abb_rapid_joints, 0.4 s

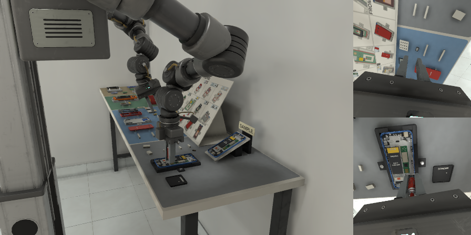R joints 64 -7 -114 94 -71 -27 -1, 315 17 40, 0 0 -100, 22 -98 0, 15. L joints 75 58 -122 136 -54 -57 -114, 338 348 133, 35 5 -94, -94 1 -35, 22. Torso joints 936. Base. Camera 105 -773 430, 27 92 -29, 96 -28 0
T_ROB_R: MoveAbsJ [64.3,-6.6,-114.2,94.4,-71.0,-27.1,-0.7], vmax, fine, tool0;
T_ROB_R: g_MoveTo 14.7;
T_ROB_L: MoveAbsJ [74.9,57.8,-122.3,136.3,-54.5,-57.2,-114.0], vmax, fine, tool0;
T_ROB_L: g_MoveTo 22.1;
Set_torso [936.3];
Set_base [0.0,0.0,0.0];

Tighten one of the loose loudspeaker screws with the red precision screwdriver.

T_ROB_R: MoveAbsJ [63.3,-6.2,-113.1,94.2,-72.4,-28.2,57.4], vmax, fine, tool0;
T_ROB_R: g_MoveTo 0.4;
T_ROB_L: MoveAbsJ [74.9,57.8,-122.3,136.3,-54.5,-57.1,-114.0], vmax, fine, tool0;
